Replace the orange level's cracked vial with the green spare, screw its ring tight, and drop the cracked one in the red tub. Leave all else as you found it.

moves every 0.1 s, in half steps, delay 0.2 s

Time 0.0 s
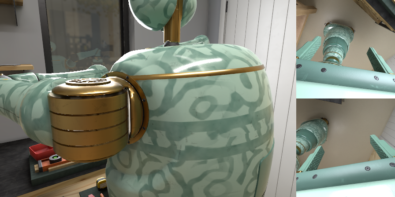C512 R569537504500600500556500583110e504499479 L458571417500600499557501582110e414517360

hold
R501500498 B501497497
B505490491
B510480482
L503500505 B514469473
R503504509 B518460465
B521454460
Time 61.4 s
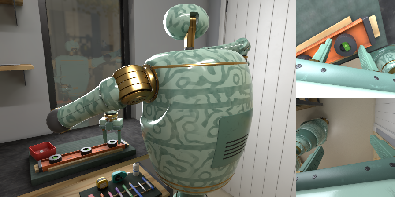C512 R638537540500600500582500557110e568499539 L456607483500600500600500495063e422553419

L500500500500408500500
L500500500501444498500
L501498498501480498500
L501498498
L501500498500502500474
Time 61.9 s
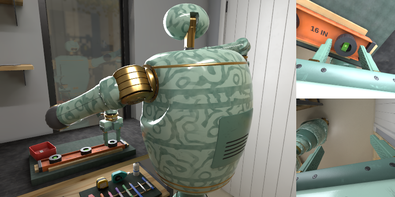C512 R638537540500600500582500557110e568499539 L456607483500600500570500571063e420550420

L500500500
hold
hold
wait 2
L500500500500534500500
L500500500499572502500e505512497
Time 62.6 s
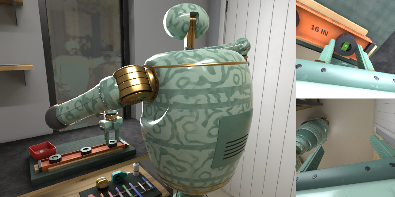C512 R638537540500600500582500557110e568499539 L456607483500600500570500572049e420550420

L501500498499594502500
L501500498499602502500
L501500498499608502500
L501500498499610502500e506514500
L500500500499610502500
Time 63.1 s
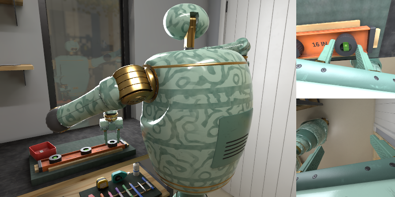C512 R638537540500600500582500557110e568499539 L456607483501600500599499515049e421552419

L500500500501610502500
L500500500501608502500
L500500500501608502500e509514498
L500500500501608502500
L501500498501610502500
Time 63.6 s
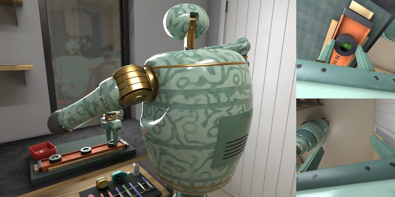C512 R638537540500600500582500557110e568499539 L456607483501600500563499422049e423555419

L501500498501608502500
L501500498499608502500e509516497
L501500498500608500500
L501500498500610500500
L501500498500610500500
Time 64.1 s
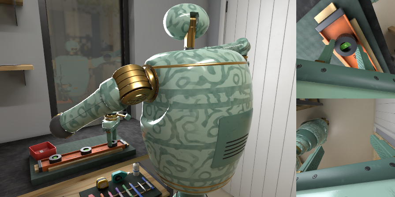C512 R638537540500600500582500557110e568499539 L456607483500600500466499406049e425559418

L501500498500610500500e510516495
L501500498500610500500
L501500496500608500500
L499500496500608500500
L499500496500608500500e509516497
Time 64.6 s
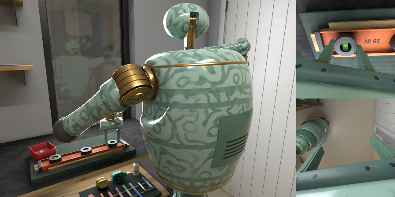C512 R638537540500600500582500557110e568499539 L456607484500600500402500482049e427562418

L499500496499600502500
L499500498499586502500
L499500498499558502500
L499500498499532502514
L499500498500514500500
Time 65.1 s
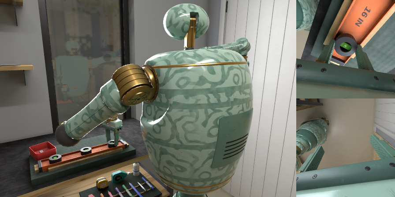C512 R638537540500600500582500557110e568499539 L456607484500600500428500569049e429565417

L499498498500504500500
hold
L500500500500492500500
L500500500500460500500e500500500
L501498498500424500500
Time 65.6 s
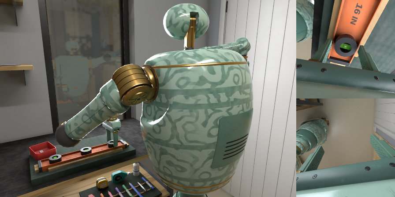C512 R638537540500600500582500557110e568499539 L456607483500600500439500579063e429566417

L501498498500402500500
L500500500500394500500e493488502
L500500500501394498500
L500498500501392498500
L500498500500392500500
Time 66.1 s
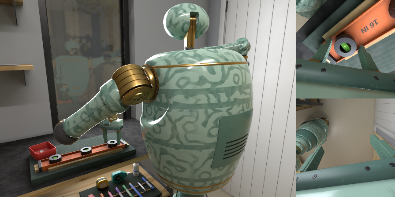C512 R638537540500600500582500557110e568499539 L456607483500600500402500521063e428563417

L501500498500390500500e493492502
L500498500501390498500
L502500499501394498500
L500500500500392500500
L500498500500390500500e495490503
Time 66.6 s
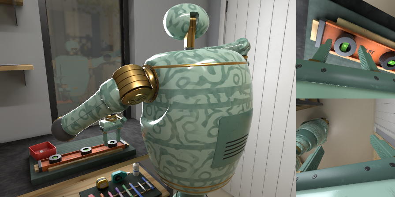C512 R638537540500600500582500557110e568499539 L456607483500600500432500427063e425560418

L500498500501390498500
L502498499501392498500
L501498498500392500500
L501500498500392500500e498492501
L500500500501392498500
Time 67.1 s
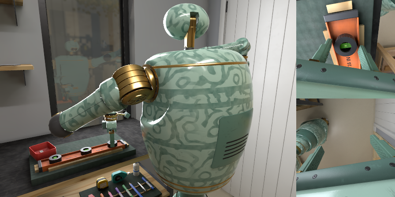C512 R638537540500600500582500557110e568499539 L456607483500600500528500404063e423557418

L500500500501390498500
L500498500500392500500
L500498500501392498500
L502500499501392498500e496494501
L501500498501392498500
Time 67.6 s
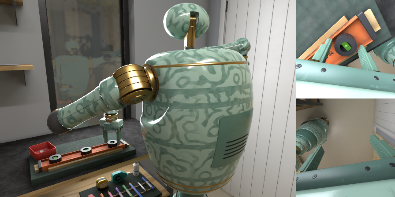C512 R638537540500600500582500557110e568499539 L456607483500600500597500475063e422553419

L500498500501398498500
L500498500500408500500
L500500500500444500500
hold
L501498498500498500500
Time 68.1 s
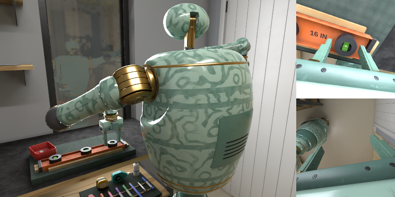C512 R638537540500600500582500557110e568499539 L456608483500600500575500566063e421551420

L501498498500500500474
hold
hold
hold
hold
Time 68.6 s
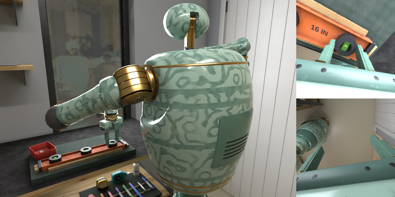C512 R638537540500600500582500557110e568499539 L456607483500600500570500572048e421550420

hold
L500500500500536500500
L500500500500572500500e505514497
L500500500500592500500
L500500500499602502500
L501500498499608502500
L501500498499608502500
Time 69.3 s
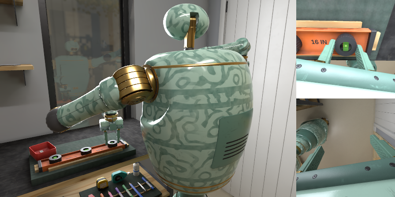C512 R638537540500600500582500557110e568499539 L456607483500600500594500534048e421552419

L500500500499608502500e509514498
L500500500499608502500
L500500500501610502500
L500500500501610502500
L501500498501608502500e507516496
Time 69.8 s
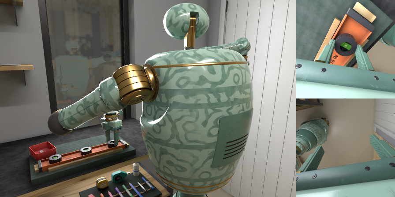C512 R638537540500600500582500557110e568499539 L456607483501600499571499429048e423555419

L501500498502610501500
L501500498500610500500
L501500498500608500500
L501500498502608501500
L501500498502608501500e510518495
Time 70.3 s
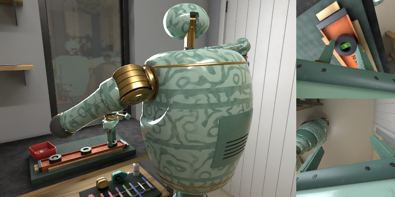C512 R638537540500600500582500557110e568499539 L456607483500600499475499403048e424558418

L501500498500608500500
L501500498500610500500
L501500498500610500500
L499500498499608502500e509516497
L499500498499608502500
